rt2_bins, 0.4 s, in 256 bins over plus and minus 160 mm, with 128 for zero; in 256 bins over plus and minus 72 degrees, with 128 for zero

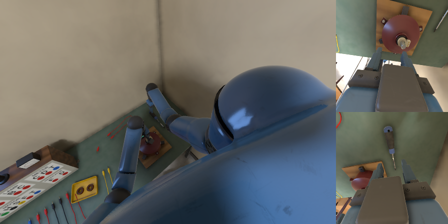R 606 -326 150, 0 1 -100, 2 -100 -1, 52. L 420 -112 201, 1 -1 -100, 3 -100 1, 55. Base. Camera 87 -46 960, 44 -35 -83, -62 -78 0

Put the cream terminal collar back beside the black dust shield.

0 128 128 128 128 128 128 113 100 204 134 128 128 128 149 128 128 128
